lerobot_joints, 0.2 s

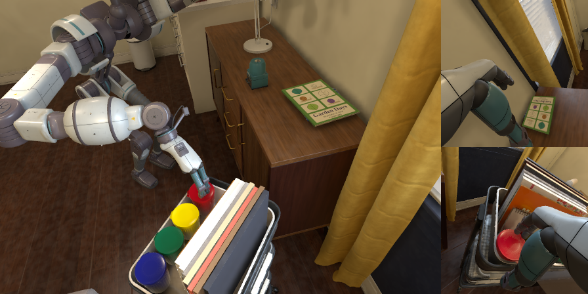R joints 127 65 -94 105 57 -70 67, 805 -391 24, -2 2 -100, 94 -34 -3, 100, tips 21 3 153, 30 123 154, 6 124 155. L joints 145 44 -56 106 70 -104 52, 713 179 516, 26 -1 -97, -97 0 -26, 119, tips 22 14 152, 30 -130 154, 6 -130 154. Torso joints 268. Camera 1248 -816 763, -42 57 -71, 84 53 -8
{"right_j1.pos": 127.0, "right_j2.pos": 65.4, "right_j3.pos": -93.6, "right_j4.pos": 105.4, "right_j5.pos": 57.0, "right_j6.pos": -70.1, "right_j7.pos": 67.0, "right_grip.pos": 84, "right_thumb_x.pos": 20.7, "right_thumb_y.pos": 3.5, "right_thumb_z.pos": 153.2, "right_index_x.pos": 30.1, "right_index_y.pos": 122.9, "right_index_z.pos": 154.3, "right_middle_x.pos": 5.8, "right_middle_y.pos": 124.0, "right_middle_z.pos": 154.9, "left_j1.pos": 145.3, "left_j2.pos": 43.8, "left_j3.pos": -56.2, "left_j4.pos": 105.6, "left_j5.pos": 69.5, "left_j6.pos": -104.2, "left_j7.pos": 52.4, "left_grip.pos": 100, "left_thumb_x.pos": 21.5, "left_thumb_y.pos": 13.6, "left_thumb_z.pos": 151.9, "left_index_x.pos": 29.9, "left_index_y.pos": -129.6, "left_index_z.pos": 153.6, "left_middle_x.pos": 5.8, "left_middle_y.pos": -130.1, "left_middle_z.pos": 154.5, "t1.pos": 268.4}

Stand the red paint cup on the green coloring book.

{"right_j1.pos": 127.2, "right_j2.pos": 65.2, "right_j3.pos": -93.3, "right_j4.pos": 105.1, "right_j5.pos": 57.6, "right_j6.pos": -70.5, "right_j7.pos": 66.5, "right_grip.pos": 86, "right_thumb_x.pos": 21.3, "right_thumb_y.pos": -1.0, "right_thumb_z.pos": 153.2, "right_index_x.pos": 30.1, "right_index_y.pos": 118.8, "right_index_z.pos": 154.3, "right_middle_x.pos": 5.7, "right_middle_y.pos": 124.3, "right_middle_z.pos": 155.0, "left_j1.pos": 145.3, "left_j2.pos": 43.8, "left_j3.pos": -56.2, "left_j4.pos": 105.6, "left_j5.pos": 69.5, "left_j6.pos": -104.2, "left_j7.pos": 52.4, "left_grip.pos": 100, "left_thumb_x.pos": 21.5, "left_thumb_y.pos": 13.6, "left_thumb_z.pos": 151.9, "left_index_x.pos": 29.9, "left_index_y.pos": -129.6, "left_index_z.pos": 153.6, "left_middle_x.pos": 5.8, "left_middle_y.pos": -130.1, "left_middle_z.pos": 154.5, "t1.pos": 268.4}
